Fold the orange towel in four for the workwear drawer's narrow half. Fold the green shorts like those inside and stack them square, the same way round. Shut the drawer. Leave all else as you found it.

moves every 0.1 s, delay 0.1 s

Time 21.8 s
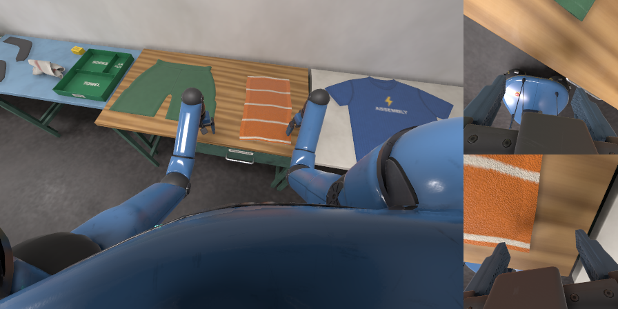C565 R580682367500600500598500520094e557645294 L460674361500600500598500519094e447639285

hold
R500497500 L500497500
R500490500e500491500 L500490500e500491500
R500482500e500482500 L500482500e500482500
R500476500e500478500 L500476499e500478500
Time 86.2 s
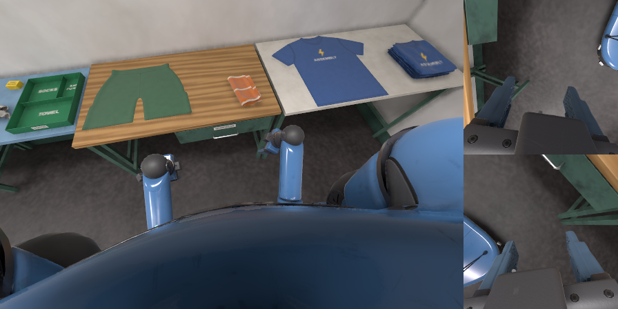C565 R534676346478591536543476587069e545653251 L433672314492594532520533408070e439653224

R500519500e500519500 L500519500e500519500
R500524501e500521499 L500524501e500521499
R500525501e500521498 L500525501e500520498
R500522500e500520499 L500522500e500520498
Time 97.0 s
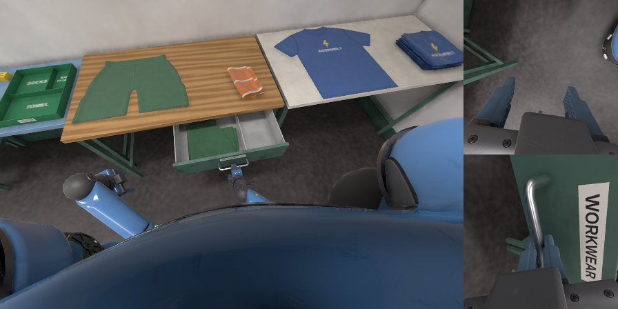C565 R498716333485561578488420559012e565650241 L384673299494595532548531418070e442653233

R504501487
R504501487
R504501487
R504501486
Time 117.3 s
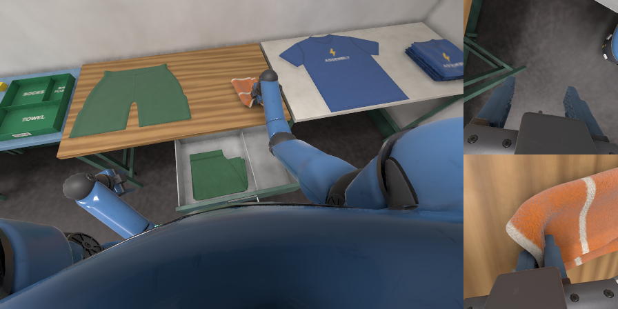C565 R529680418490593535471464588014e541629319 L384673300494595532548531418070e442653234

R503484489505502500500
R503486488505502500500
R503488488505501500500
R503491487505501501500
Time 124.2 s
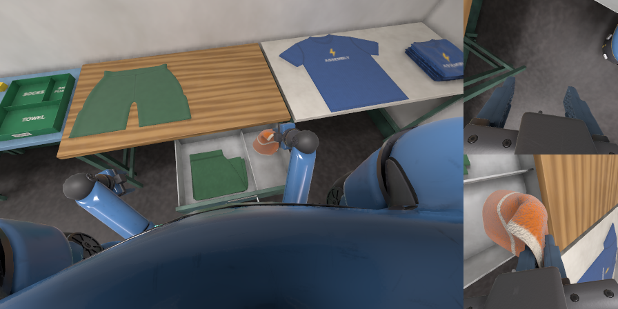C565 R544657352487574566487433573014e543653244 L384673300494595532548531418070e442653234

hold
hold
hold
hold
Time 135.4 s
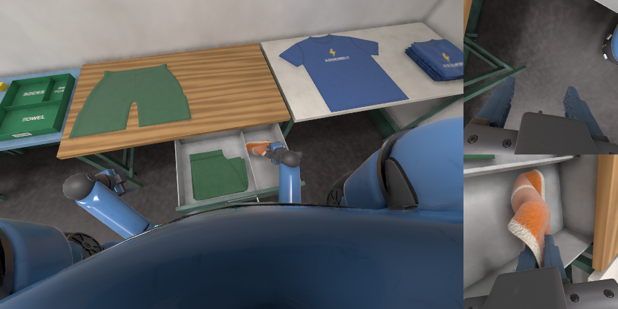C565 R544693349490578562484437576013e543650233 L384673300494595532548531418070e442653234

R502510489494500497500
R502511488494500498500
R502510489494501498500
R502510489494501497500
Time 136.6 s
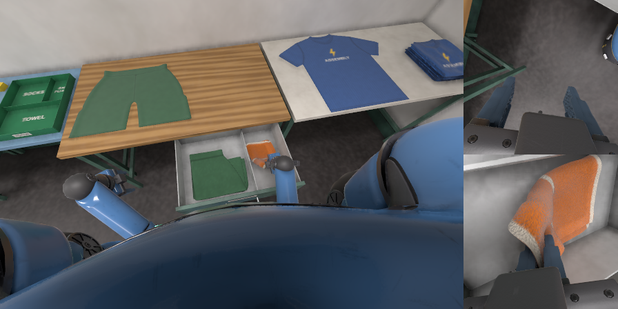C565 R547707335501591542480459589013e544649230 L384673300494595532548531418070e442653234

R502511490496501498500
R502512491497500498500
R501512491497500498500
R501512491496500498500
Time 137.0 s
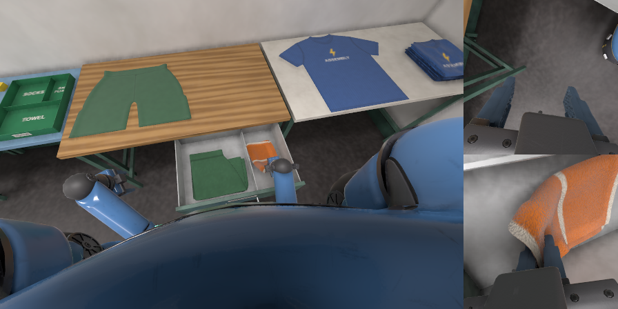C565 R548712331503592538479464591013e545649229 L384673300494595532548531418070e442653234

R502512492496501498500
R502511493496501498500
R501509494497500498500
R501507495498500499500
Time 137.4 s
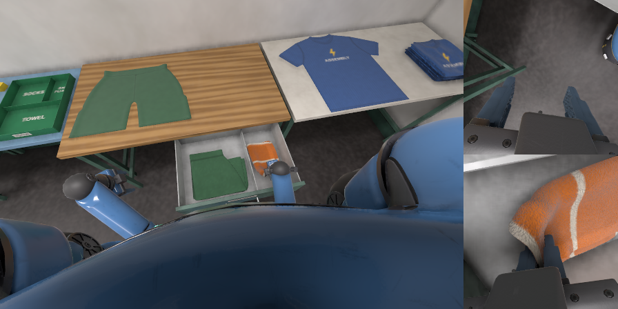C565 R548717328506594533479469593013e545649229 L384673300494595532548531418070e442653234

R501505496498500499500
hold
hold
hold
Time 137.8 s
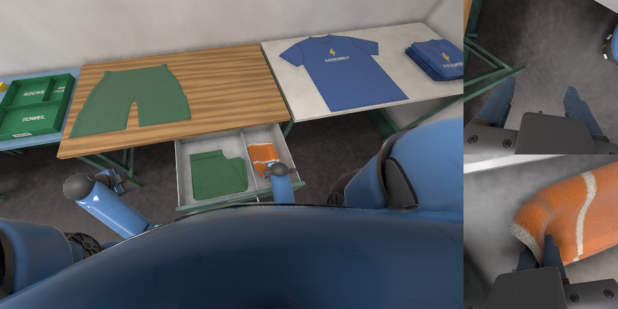C565 R548719326508595531479471593013e546649229 L384673300494595532548531418070e442653234

hold
R500499499499501500512
R500498499
R500498499499500500530
R500498498498500500500
R500498498498500500537
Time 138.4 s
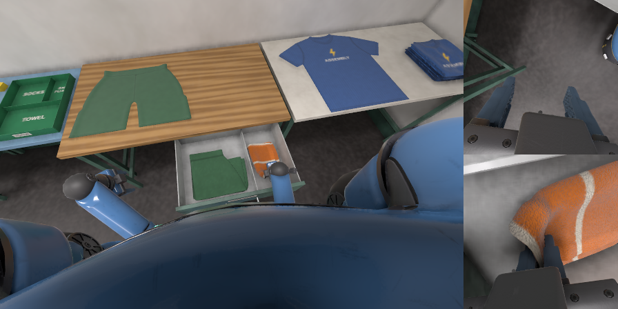C565 R548719326508595530479472594013e546649229 L384673300494595532548531418070e442653234

R500498499498500500500
hold
hold
hold
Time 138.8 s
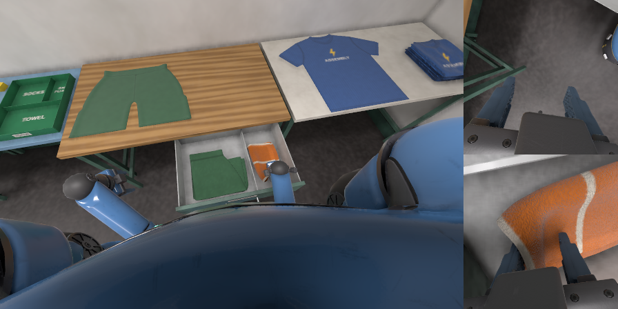C565 R548718325508596528479474594050e546649230 L384673300494595532548531418070e442653234

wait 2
R501496499499501500506
R501492498498501500519
R501487497498500500500
R501483496497500500522
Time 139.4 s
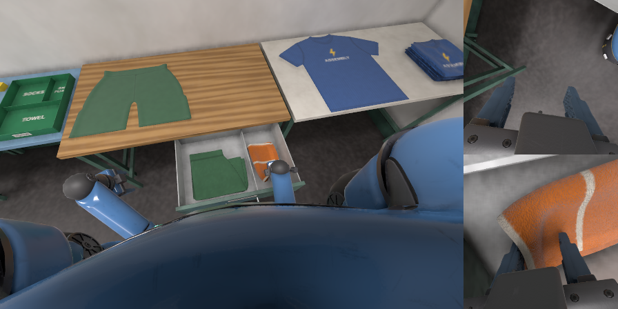C565 R549717325508596526480475595052e545649230 L384673300494595532548531418070e442653234

R500479497497501501500
R500476499499501502500
R500475500500501503500
R499475501501501503500
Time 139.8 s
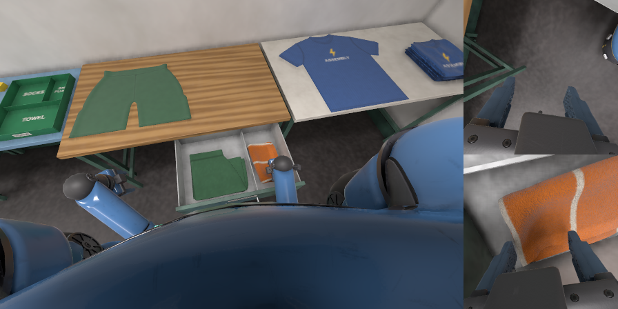C565 R549708324507597524481478596074e545649230 L384673300494595532548531418070e442653234

R499475502502501503500
R500476501501501503500
R499476502501501503500
R499475503502501503500
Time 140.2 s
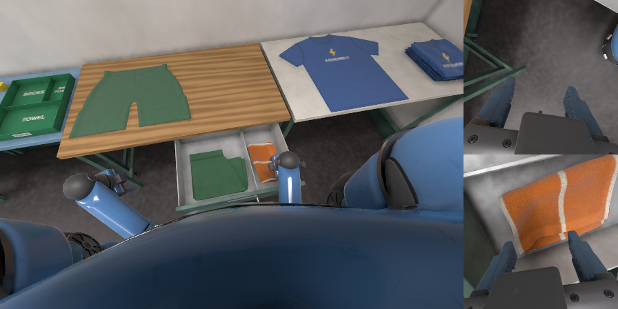C565 R549697324502597525484475596074e544649230 L384673300494595532548531418070e442653234

R499475504502501503500
R499475505501501503500
R498475505501502503500
R498476506501502503500
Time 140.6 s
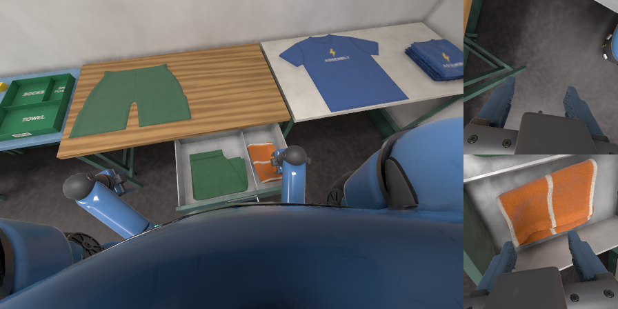C565 R548686326498596528486472595074e543650233 L384673300494595532548531418070e442653234

R499478506501501503500
R499481506501500502500
R498485505501500502500
R499490504
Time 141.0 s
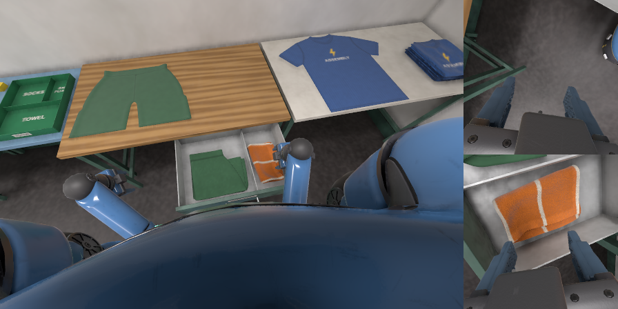C565 R547676328495595529489470595074e543651238 L384673300494595532548531418070e442653234

hold
hold
hold
B499502500
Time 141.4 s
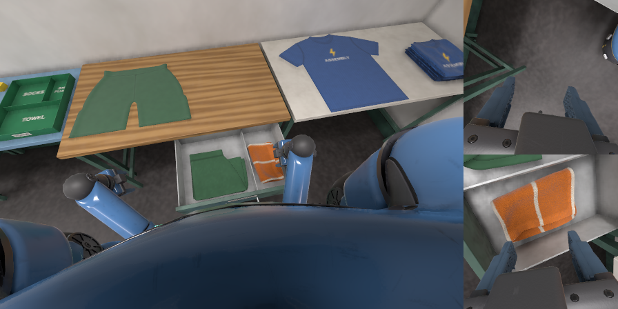C565 R547673329494595530490470595074e543652240 L384673300494595532548531418070e442653234

B500507500
R499499499 B500514500
B501522500
R497499500 B501529500
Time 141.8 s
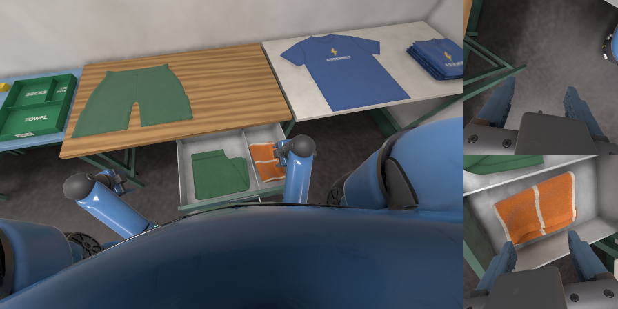C565 R546673329494595530490470595074e543652240 L384673300493595532548531418070e442653234

B502535500
B502541501
B502546501
B502550500
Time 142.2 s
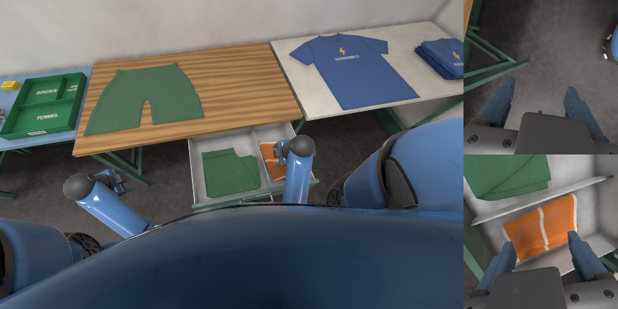C565 R547673329494595530490470595074e545652240 L384673300493595532548531418070e444653234

B502554500
B503557500
B503559501
B503560501
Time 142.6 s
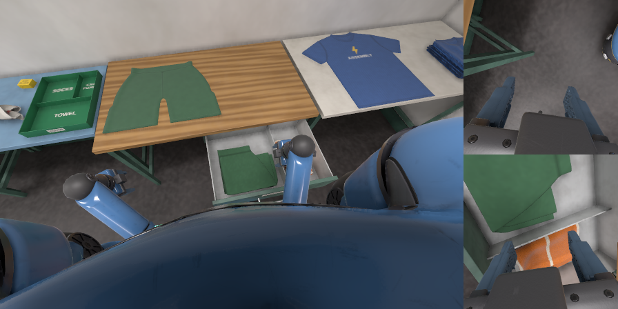C565 R547673329494595530490470595074e546652241 L384673300494595532548531418070e445654235

B502561500
B502560500
B503559500
B503556501
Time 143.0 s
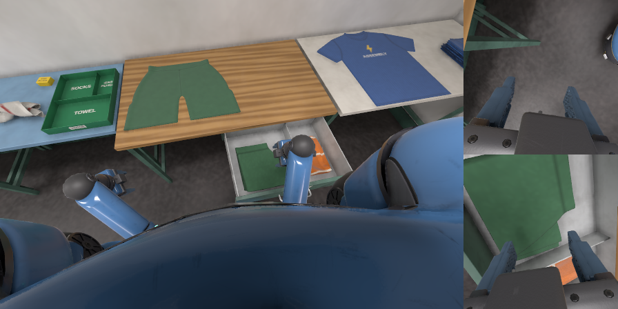C565 R547673329494595530490470595074e546652240 L384673300494595532548531418070e445653235

B502552501
B502548500
B502543500
B502538500
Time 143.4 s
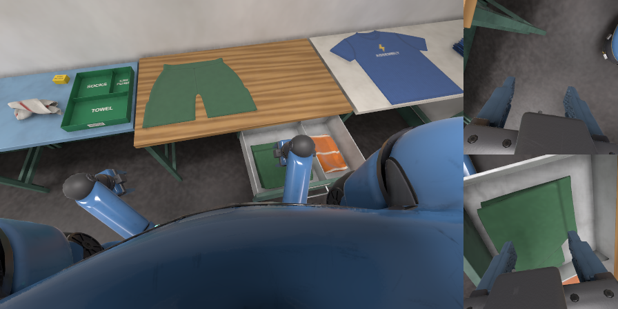C565 R547673329494595530490470595074e546652240 L385673300494595532548531418070e445654234

B501532500
B501525500
B501518500
B501511500
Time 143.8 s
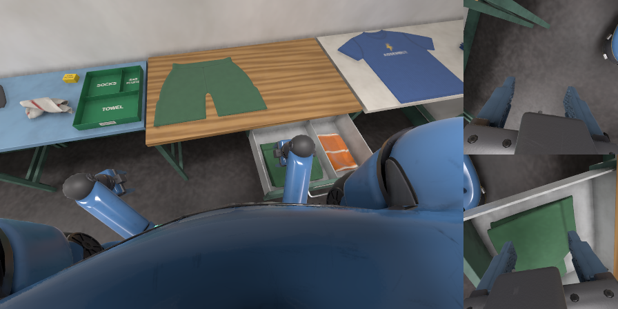C565 R547673329494595530490470595074e545652240 L385673300494595532548531418070e444654234

hold
B503501499
B507500498
B512501496
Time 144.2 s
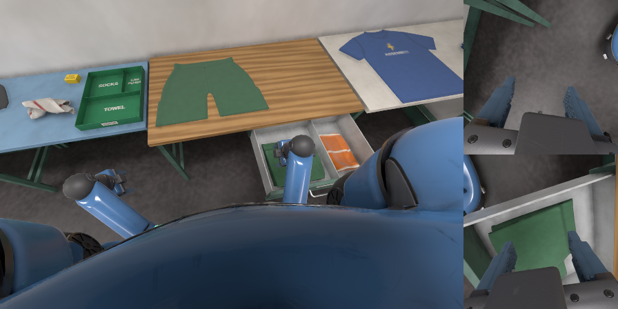C565 R547673329494595530490470595074e543652240 L384673300494594532548531418070e442654234

B517502493
B522504491
B526504490
B530504489
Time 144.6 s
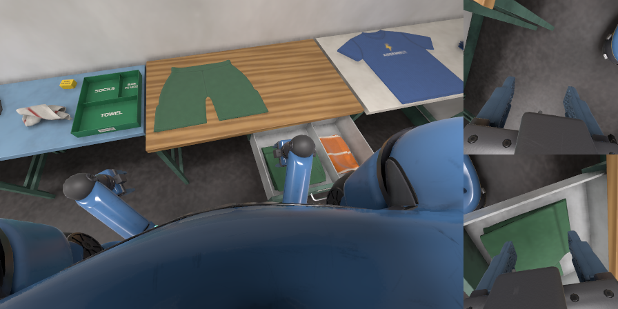C565 R547673329494595530490470595074e544652239 L384673300494594532548531418070e442654233

B533504487
B536504486
B539504485
B541505484
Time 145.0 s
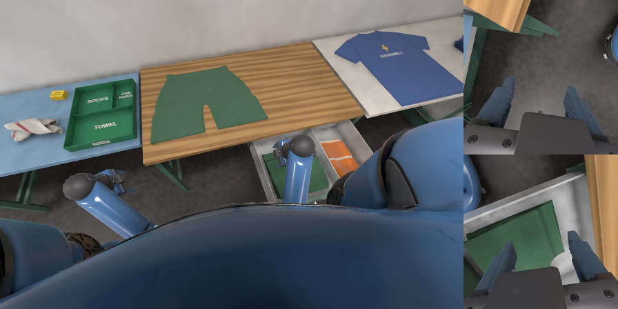C565 R547673329494595530490470595074e544652238 L384673300494594532548531418070e442654232

B542505483
B543505483
B544505483
B544505483
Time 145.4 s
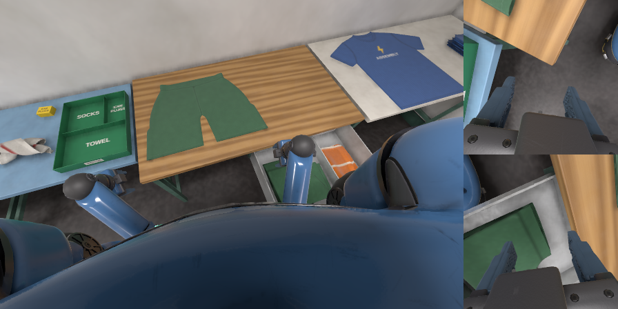C565 R547673329494595530490470595074e544652238 L384673300494595532548531418070e443653231

B544505483
B543505484
B541505484
B539504485
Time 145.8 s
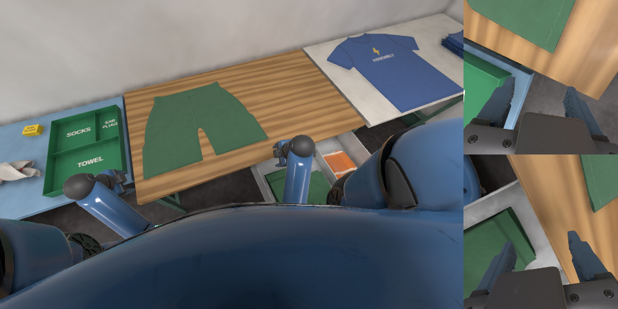C565 R547673329494595530490470595074e544652238 L384673300494595532548531418070e443653231

B536504486
B533504487
B529504488
B526503490
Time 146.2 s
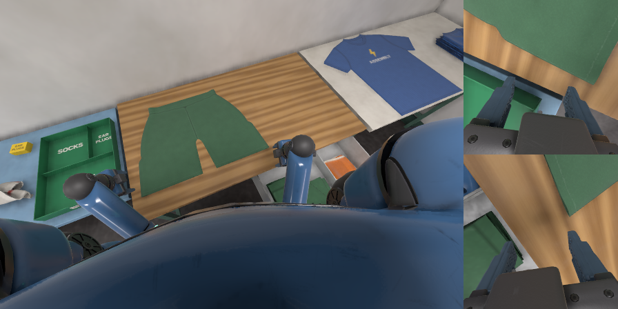C565 R547673329494595530490470595074e544652238 L384673299494595532548531418070e442653232

B521503492
B517502493
B513502495
B508501497
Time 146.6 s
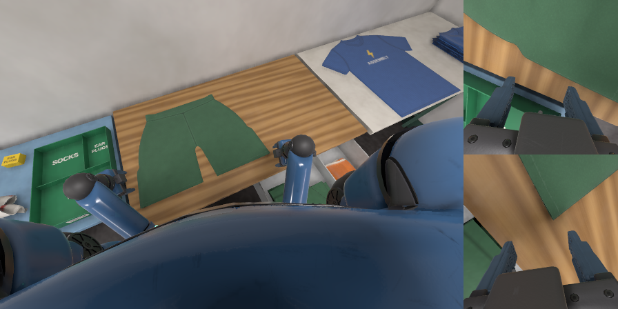C565 R547673329494595530490470595074e544652239 L384673299494595532548531418070e442653233

hold
hold
hold
hold
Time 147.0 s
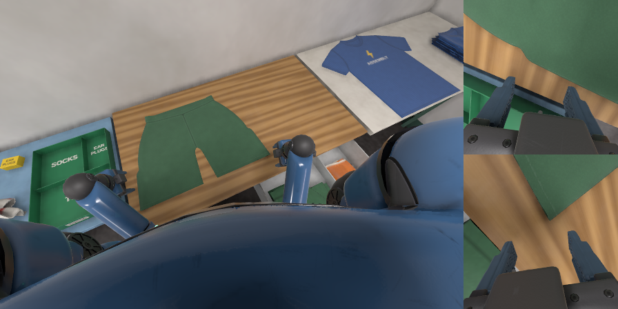C565 R547673329494595530490470595074e543652240 L384673300494595532548531418070e442654234

hold
R500500501
hold
hold
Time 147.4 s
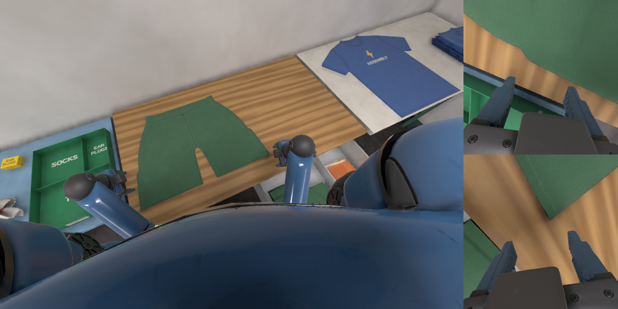C565 R547673329494595530490470595074e543652240 L384673300494595532548531418070e442653234

hold
hold
L501500501 B500500501
L502500503500501500500 B500500503
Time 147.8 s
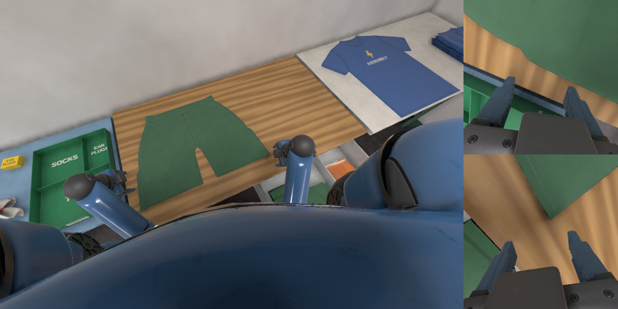C565 R547673329494595530490470595074e543652240 L384673300494595532548531418070e442654234

L503500504 B500500505
L504500504500501500500 B501501506
L505500505500502500500 B501501508
L506500507500502500500 B501501509
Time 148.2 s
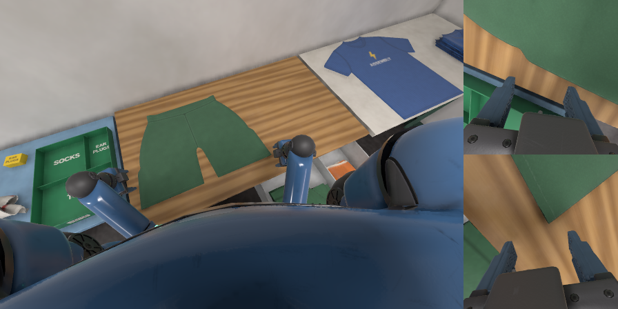C565 R547673329494595530490470595074e543652240 L386673301494595532546531417070e442654234

L506500508500502500500 B501501511
L508499508500503500500 B501501512
L509499509500503500500 B501501513
L510500510500503500500 B501501514
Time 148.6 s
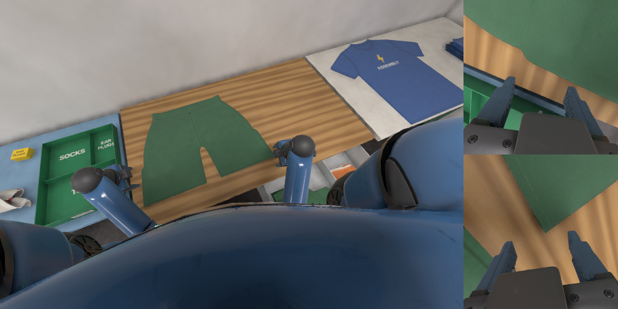C565 R547673329494595530490470595074e543652240 L389673305495595532543531415070e441654235

L510500511500503500500 B501502516
L511500512500503499500 B501502517
L512500512500504499500 B501502518
L513500512500504500500 B501501519
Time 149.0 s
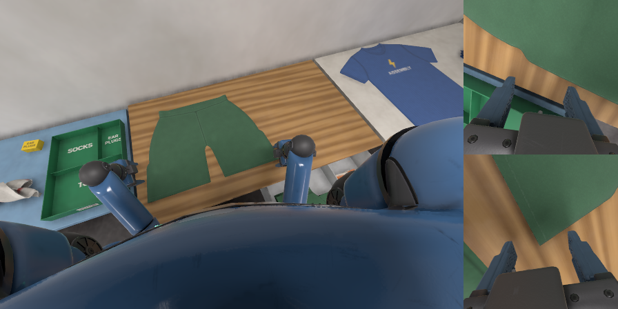C565 R547673329494595530490470595074e543652240 L394673310497595532539531413070e440654236

L514499513501504500500 B502502520
L515499514501504500500 B502502521
L516500514500504500500 B502502522
L516500513500505500500 B501502523
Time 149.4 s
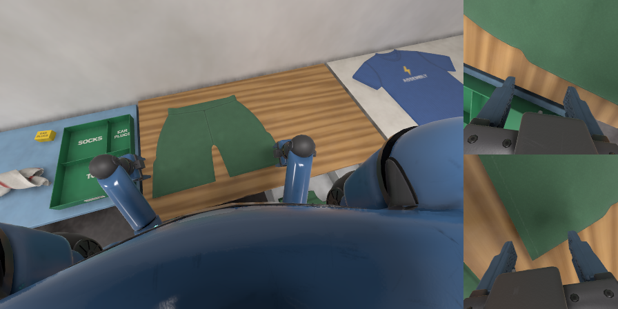C565 R547673329494595530490470595074e543652240 L400673316499595533534531411070e439654237

L517500513500505500500 B502502523
L517500513500505500500 B502502523
L518499514500505500500 B502502523
L519499514500505499500 B501502524
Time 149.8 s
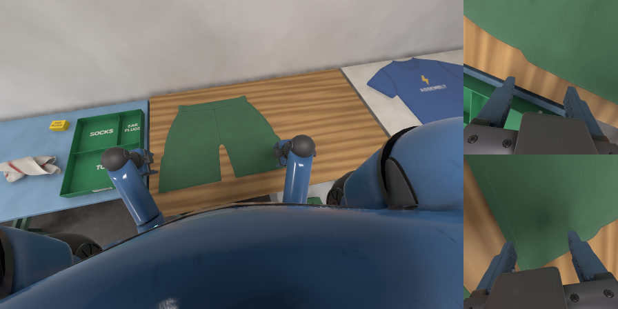C565 R547673329494595530490470595074e543652240 L408673322501595532527531409070e439654239

L519500513500505499500 B502502524
L519500512501505500500 B502502525
L519500512501505500500 B502503524
L519500512500505500500 B502503524
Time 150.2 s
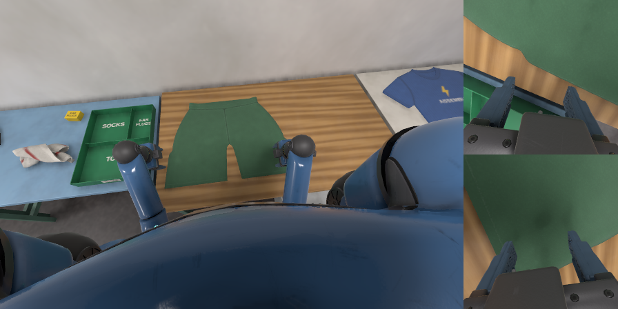C565 R547673329494595530490470595074e543652240 L416673327504594533520531407070e438653241

L519499512500505500500 B502502524
L519499511500505499500 B502502524
L520500510500504499500 B501502523
L519500509500504500500 B501502522
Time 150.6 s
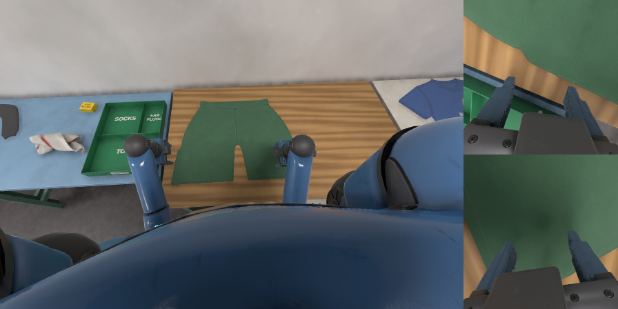C565 R547673329494595530490470595074e543652239 L425673332506595532513531406070e438653244

L519499509500505500500 B502502522
L518499509500505500500 B502502521
L517500508500504500500 B502502521
L517500507500504500500 B501502520
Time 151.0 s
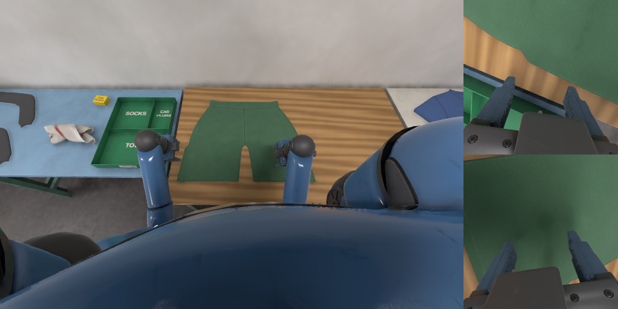C565 R547673329494595530490470595074e543652240 L433673336508595531507531405070e438653247

L517500506500504500500 B501502518
L516499506500503499500 B501501517
L514499505500503499500 B502501517
L513500505500503500500 B501501515
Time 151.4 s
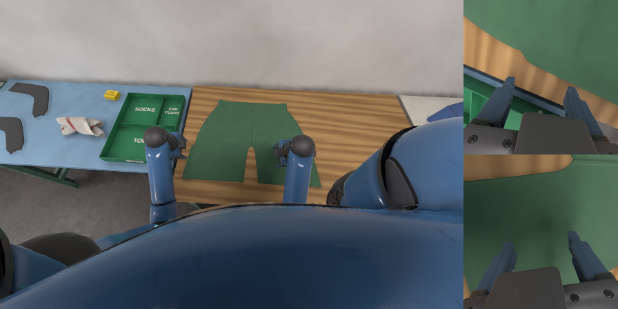C565 R547673329494595530490470595074e543652240 L440673339510595531502531405070e439653250

L512500505500503500500 B501502514
L511500504501503500500 B501501513
L510499503501502500500 B501501511
L509500503500502500500 B501501509
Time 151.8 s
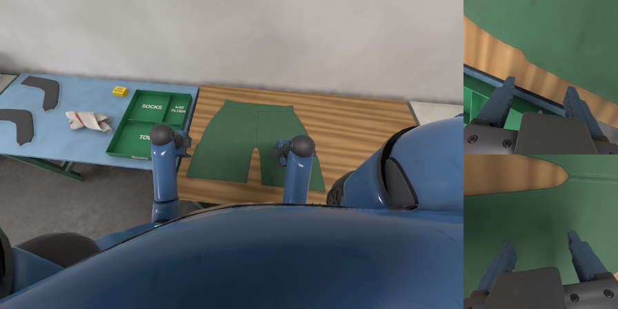C565 R547673329494595530490470595074e543652240 L445673341511594531497531405070e439652251

L508500503 B501501508
L506500502500501500500 B501500507
L504500501500501500500 B500500506
L503499500500501500500 B500501504
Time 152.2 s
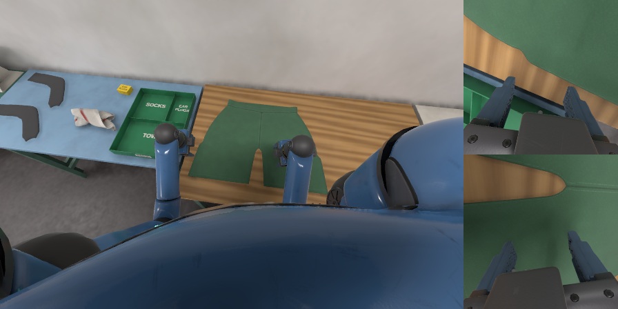C565 R547673329494595530490470595074e543652240 L449673342512595530496531405070e440652252

L502499500
hold
hold
R498499504500502500500 L500500499500498500500
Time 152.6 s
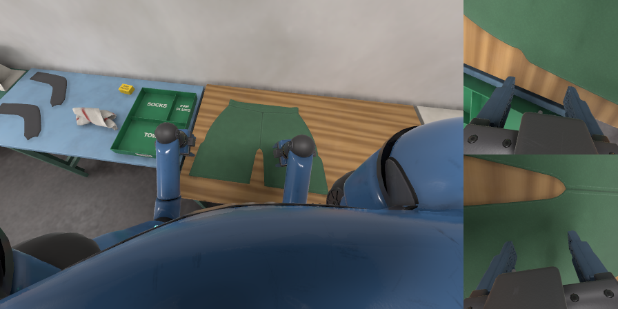C565 R547673329494595530490470595074e543652240 L449673342512595530495531405070e440652252

R494499508500505501497 L500500498499496499497
R490498514500509502500 L500500496499493498500
R487497519499512502500 L499500494499490497500
R484497523499514502496 L499500493499488497500
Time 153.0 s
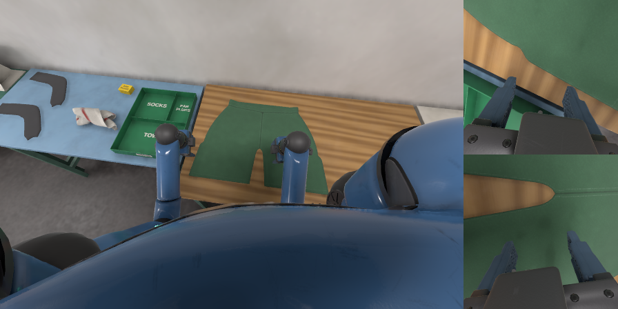C565 R544673334495595530500470595071e544652244 L449673341512595530503530405067e440652252

R482497526500515502495 L500500493498487497496
R482497527500516503500 L500501493498487497500
R482497527499516503500 L500501492498487497500
R482498527499516502500 L500501492498487496500
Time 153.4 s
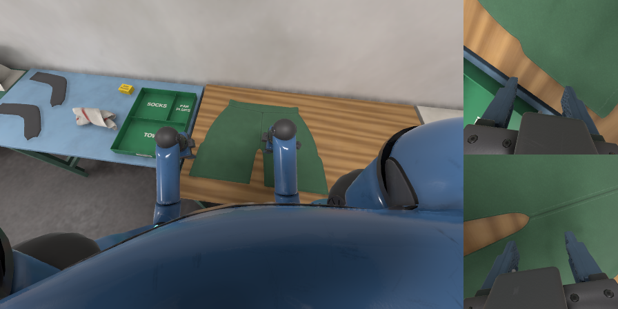C565 R536672345499596530523471593066e545654256 L449673338510595530523527407063e440653249

R482498527499516502495 L500501493498487496496
R482498527500517503500 L500501493498486497500
R482499527500517503497 L501501493498486497500
R482500526499516503500 L501501493499487497500
